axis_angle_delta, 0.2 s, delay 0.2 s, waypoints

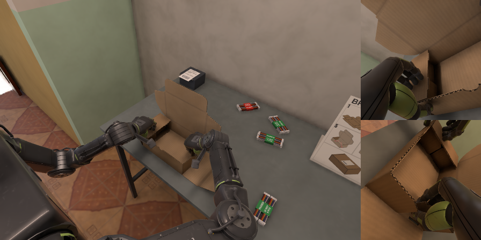R 576 -59 30, 26 0 -97, -2 100 -1, 0, tips 17 41 123, 21 56 126, 2 51 125, -12 47 121, -28 50 109. L 492 133 81, 22 17 -96, -93 -25 -26, 47, tips 15 -18 125, 20 -81 125, 4 -78 124, -12 -73 122, -27 -75 110. Base. Camera 118 -364 759, 55 47 -70, 65 -76 0

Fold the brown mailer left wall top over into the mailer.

right position: -0.2 0.0 -0.5; rotation: -0.42 0.91 0.03 0.6; gripper: 0.3; thumb: 0.0 -0.4 -0.1; index: -0.1 0.4 -0.1; middle: -0.1 0.4 -0.1; ring: 0.0 0.4 0.0; little: 0.0 0.5 0.0
left position: -0.3 0.0 -1.4; rotation: -0.09 1.00 -0.03 2.6; gripper: 4.6; thumb: 0.0 0.2 0.0; index: 0.1 0.3 0.0; middle: 0.0 0.1 0.1; ring: 0.0 -0.1 0.0; little: 0.0 -0.1 0.0
base: 0.0 0.0 0.0
